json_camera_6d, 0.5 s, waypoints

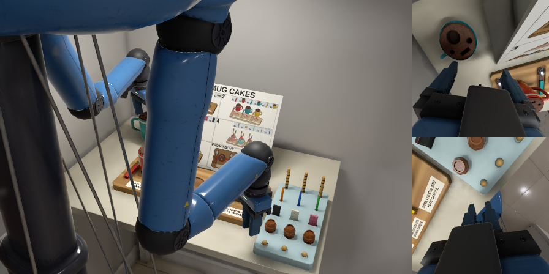R 119 237 1089, -1 85 52, 44 47 -77, 22. L -217 -77 1512, 5 82 56, 64 40 -65, 94. Base. Camera 843, 3 -86 -51
{"right": {"position": [0.119, 0.237, 1.089], "rotation": [0.900, -0.222, 0.375, 0.435, 0.470, -0.768], "gripper": 0.022}, "left": {"position": [-0.217, -0.077, 1.512], "rotation": [0.764, -0.397, 0.509, 0.644, 0.405, -0.650], "gripper": 0.094}, "base": [0.000, 0.000, 0.000]}

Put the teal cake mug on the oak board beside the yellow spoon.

{"right": {"position": [0.119, 0.237, 1.089], "rotation": [0.901, -0.222, 0.373, 0.434, 0.469, -0.769], "gripper": 0.022}, "left": {"position": [-0.216, -0.110, 1.579], "rotation": [0.950, -0.247, 0.190, 0.292, 0.497, -0.817], "gripper": 0.094}, "base": [0.000, 0.000, -0.001]}
